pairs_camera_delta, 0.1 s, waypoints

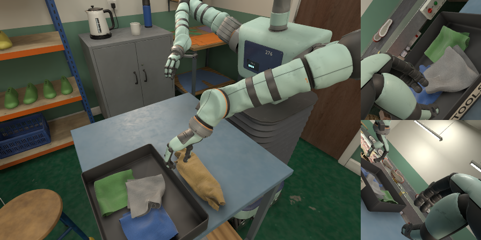R -41 -188 865, -20 98 5, -28 -1 -96, 30, tips 13 18 104, 17 61 105, 3 61 105. L -5 118 573, -3 81 59, 90 -23 36, 28, tips 12 -19 104, 18 -60 106, 3 -60 105. Base. Camera 576, -1 -80 -60

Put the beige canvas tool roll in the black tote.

R: position x=+0 y=+0 z=+0 grip=-1 thumb thumb_x=+0 thumb_y=+0 thumb_z=+0 index index_x=+0 index_y=+0 index_z=+0 middle middle_x=+0 middle_y=+1 middle_z=+0 | L: position x=+9 y=-9 z=+3 rotation rx=+0.2 ry=-1.3 rz=-1.6 grip=+1 thumb thumb_x=+0 thumb_y=+0 thumb_z=+0 index index_x=+0 index_y=+0 index_z=+0 middle middle_x=+0 middle_y=+0 middle_z=+0 | base forward=+0 left=+0 turn_left=+0.0
